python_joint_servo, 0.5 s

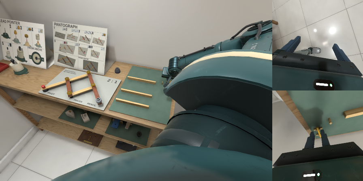R joints 71 93 -111 93 46 -44 -84, 323 -654 891, 22 -47 -86, 91 42 0, 22. L joints 28 6 -118 31 65 -59 138, 200 254 547, -31 47 -82, 92 -6 -39, 110. Torso joints 497. Base. Head -48 46. Camera 83 -60 1425, 46 -52 -72, -75 -66 0
right.servo_j([1.231, 1.623, -1.940, 1.630, 0.802, -0.771, -1.468])
right.gripper.move(0.022)
left.servo_j([0.496, 0.113, -2.061, 0.543, 1.135, -1.033, 2.414])
left.gripper.move(0.110)
torso.move(0.497)
base.move(0.000, 0.000, 0.000)
head.move(-0.846, 0.810)

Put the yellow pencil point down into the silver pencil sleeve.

right.servo_j([1.212, 1.592, -1.953, 1.596, 0.793, -0.744, -1.437])
left.servo_j([0.496, 0.112, -2.061, 0.542, 1.136, -1.033, 2.413])
